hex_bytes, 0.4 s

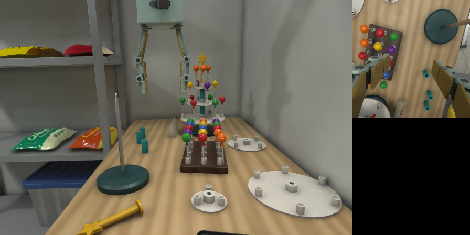R -38 58 649, -1 100 -2, -100 -1 1, 95. Base. Camera 296, -1 23 97, 100 3 0

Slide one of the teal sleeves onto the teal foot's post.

3D49D39BC80A803807C23800800800
